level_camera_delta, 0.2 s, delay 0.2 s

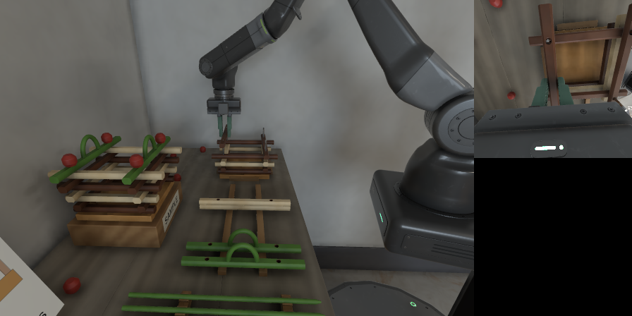R -45 260 810, 0 100 0, 100 0 -5, 17. Base. Camera 397, -1 40 92, 100 1 0

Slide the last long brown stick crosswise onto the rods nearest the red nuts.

R500538500500500500493 B500500500
